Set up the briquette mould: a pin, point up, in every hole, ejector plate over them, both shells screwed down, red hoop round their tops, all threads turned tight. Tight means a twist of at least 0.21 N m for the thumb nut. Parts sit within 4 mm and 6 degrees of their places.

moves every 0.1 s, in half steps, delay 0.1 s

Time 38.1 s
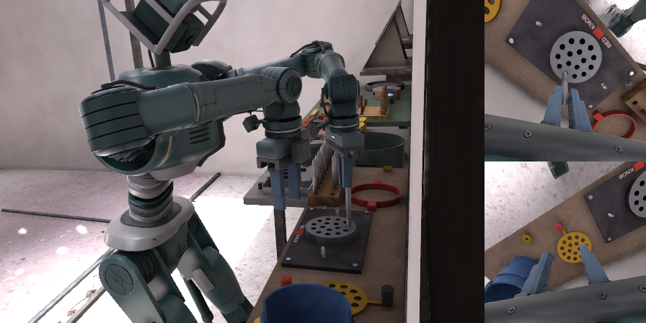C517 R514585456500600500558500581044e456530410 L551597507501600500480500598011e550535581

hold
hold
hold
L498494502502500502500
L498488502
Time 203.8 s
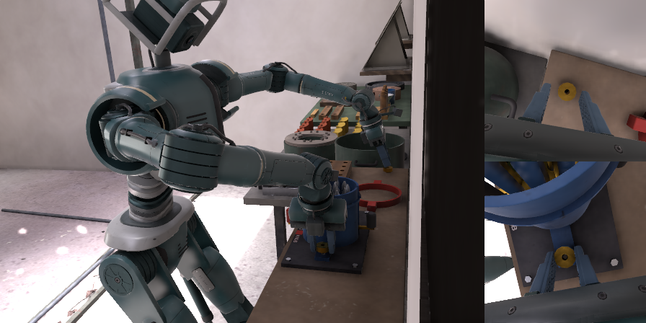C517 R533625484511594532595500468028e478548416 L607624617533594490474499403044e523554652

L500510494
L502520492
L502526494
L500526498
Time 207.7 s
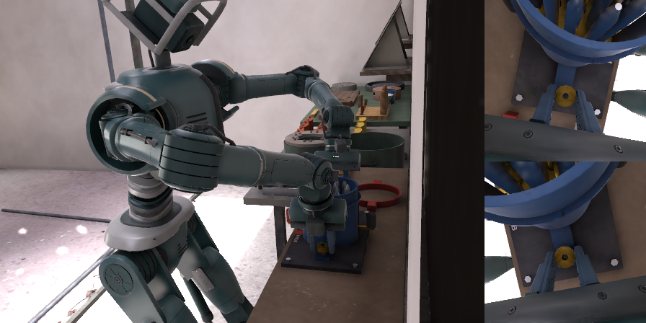C517 R533625484511594532595500468028e479548416 L551620535489594468405499532029e544556625

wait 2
L502502498
L502506496
L502506496
L502504498
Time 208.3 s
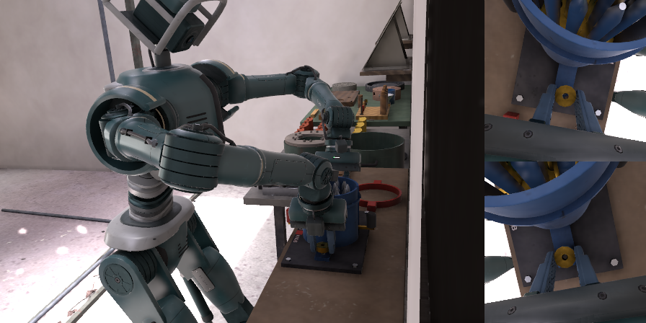C517 R533625484511594532595500468028e479548416 L551621534489594468405499532029e544556625

L500506500
L500510500
L500512500
L500512500
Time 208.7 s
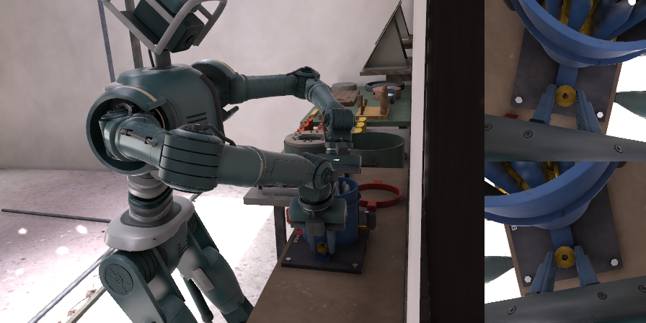C517 R533625484511594532595500468028e479548416 L551622534489594467405499532029e545557625

L500508500
L500506500
hold
hold
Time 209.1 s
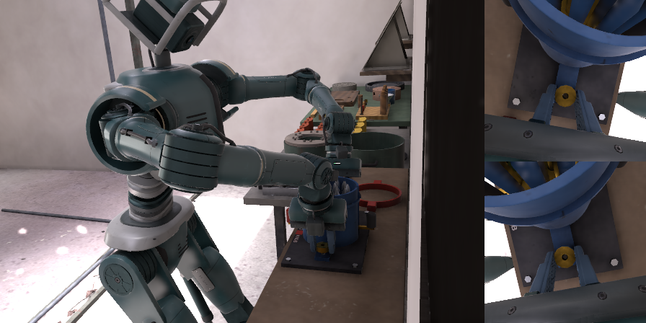C517 R533625484511594532595500468028e479548416 L551624534488594468405499532029e545558624

R500498500502536500505e496488500 L500498502500536500504
R500498500502572500500 L498500502500574500500
R500496500502586502500e486524489 L498500502500586500500
R500496500502590502500e488566491 L498500502500590500500e509496480
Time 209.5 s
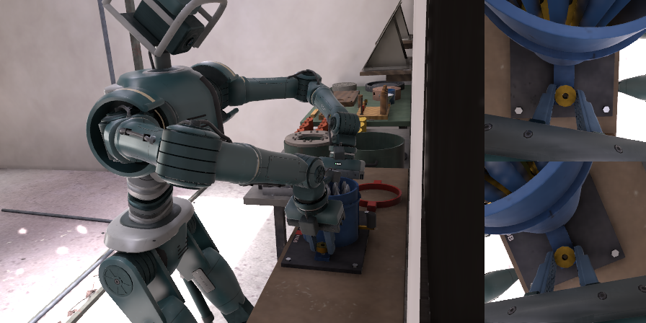C517 R534625483522594526578500437028e477549415 L551624534478594473422499563029e547559619

R500496500502588500510e494580500 L498500502502588500510
R500496500502532500506 L500500502502530500505
R500502500502456502500 L502500498500454498500
R500502500500416500500 L502500500498416498500
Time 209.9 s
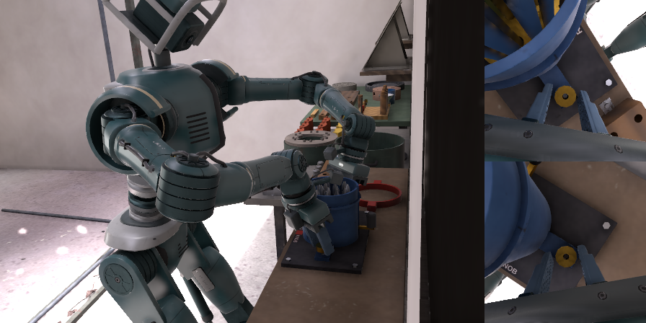C517 R534625483531594515546500411037e476559415 L551624534469594485454499589035e549559614

R498500502500408500500 L500500500498408500500e482490549
R498500500500406500500 L500500498498406500500
R498500500500406500500 L502498498500406500500
R498502500498404498500 L502498500500406500500
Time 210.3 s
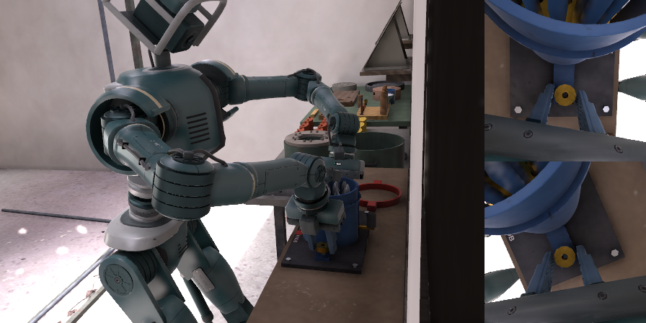C517 R534625483514594531591501458034e475557414 L551624534486594469409500541034e545558624

R498502502498404498500e539500522 L502498498498404500500e491518512
R498502502500402500500 L502500498498402500500e490556504
R498500500500412500490 L502498500498412500490e490572494
R498500500500482500500 L502500500500482500500
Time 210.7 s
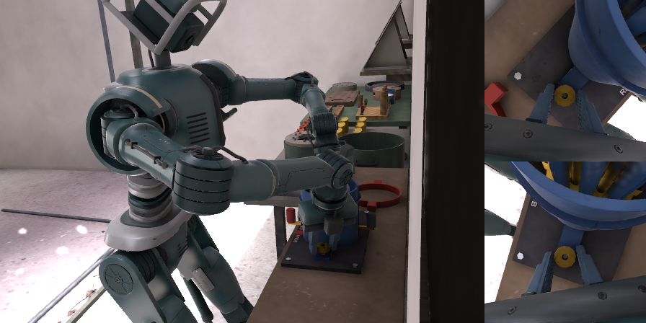C517 R533625483489594533595500530034e483558419 L551624534510594467405500470034e543563627

R502498500500558500500 L500500500502558500500
R502500498500592498500 L498502500502592500500
R502498498500598500500 L498502500500598500500
R502498498500598500494 L498502502500596500500
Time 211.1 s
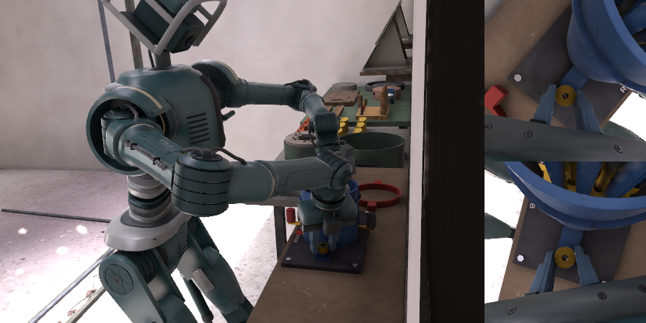C517 R533625484500594534600500499029e478558416 L551624534499594465400499502027e542566627

R502498498502596500500e475486485 L498502502502596500500
R500498498502594500500e482504491 L498502502502594500500
R500498498502596502500e484544497 L498504502502596500500
R500498500502600502500e488578504 L498504504502600500500
